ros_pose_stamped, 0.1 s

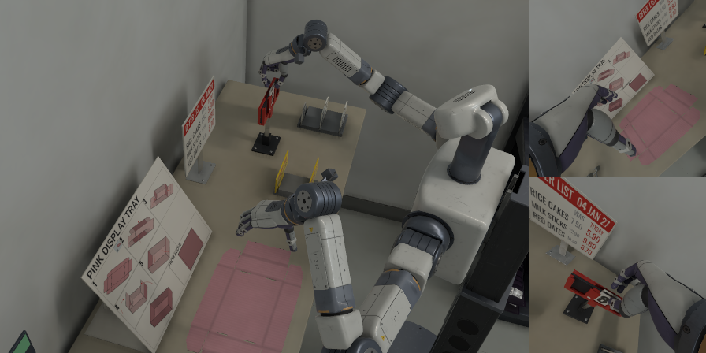R 703 -220 1105, 5 4 -100, 97 22 6, 16, tips 15 31 124, 23 63 126, 6 62 125, -10 41 65, -22 39 58. L 369 385 1185, 0 0 -100, -100 0 0, 96, tips 15 12 123, 21 -106 124, 4 -106 125, -13 -107 122, -28 -104 102. Base. Camera -9 1149 2219, 33 -63 -70, -86 -50 4
right_pose: {position: {x: 0.7027, y: -0.2199, z: 1.1051}, orientation: {x: 0.622, y: 0.782, z: 0.032, w: 0.007}}
right_gripper: {position: 0.0165}
right_thumb: {thumb_x: 0.0153, thumb_y: 0.0310, thumb_z: 0.1242}
right_index: {index_x: 0.0232, index_y: 0.0627, index_z: 0.1258}
right_middle: {middle_x: 0.0061, middle_y: 0.0623, middle_z: 0.1253}
right_ring: {ring_x: -0.0100, ring_y: 0.0405, ring_z: 0.0646}
right_little: {little_x: -0.0216, little_y: 0.0394, little_z: 0.0583}
left_pose: {position: {x: 0.3687, y: 0.3846, z: 1.1848}, orientation: {x: -0.707, y: 0.708, z: 0.000, w: 0.000}}
left_gripper: {position: 0.0960}
left_thumb: {thumb_x: 0.0150, thumb_y: 0.0120, thumb_z: 0.1231}
left_index: {index_x: 0.0211, index_y: -0.1056, index_z: 0.1242}
left_middle: {middle_x: 0.0040, middle_y: -0.1062, middle_z: 0.1253}
left_ring: {ring_x: -0.0126, ring_y: -0.1069, ring_z: 0.1215}
left_little: {little_x: -0.0282, little_y: -0.1044, little_z: 0.1022}
base: {forward: 0.0000, left: 0.0000, turn_left: 0.000}

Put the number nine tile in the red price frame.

right_pose: {position: {x: 0.6705, y: -0.2426, z: 1.1196}, orientation: {x: 0.619, y: 0.785, z: 0.032, w: 0.007}}
right_gripper: {position: 0.0163}
right_thumb: {thumb_x: 0.0154, thumb_y: 0.0311, thumb_z: 0.1242}
right_index: {index_x: 0.0234, index_y: 0.0636, index_z: 0.1259}
right_middle: {middle_x: 0.0061, middle_y: 0.0625, middle_z: 0.1254}
right_ring: {ring_x: -0.0100, ring_y: 0.0404, ring_z: 0.0653}
right_little: {little_x: -0.0213, little_y: 0.0394, little_z: 0.0591}
left_pose: {position: {x: 0.3684, y: 0.3848, z: 1.1849}, orientation: {x: -0.707, y: 0.708, z: 0.000, w: 0.000}}
